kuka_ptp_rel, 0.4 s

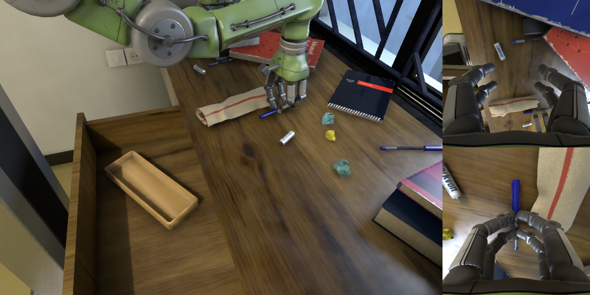R joints -13 34 6 56 141 118 47, 605 -75 817, 0 0 -100, -29 96 0, 1, tips 18 -8 146, 18 9 146, -18 7 145, -18 -7 145. L joints -5 -11 62 62 62 -150 -113, 498 163 916, 0 0 -100, 100 0 0, 72, tips 18 44 147, 18 -44 147, -18 -44 147, -18 44 147. Torso joints 735. Base. Camera 265 -617 1256, 22 69 -69, 95 -30 0

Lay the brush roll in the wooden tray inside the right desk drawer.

R: GRIP(24.6)
R: SET_thumb({thumb_x 0.0, thumb_y -13.5, thumb_z 0.0})
R: SET_index({index_x 0.0, index_y 14.9, index_z -0.2})
R: SET_middle({middle_x 0.0, middle_y 15.9, middle_z 0.7})
R: SET_ring({ring_x 0.0, ring_y -12.1, ring_z 1.0})
L: GRIP(71.9)
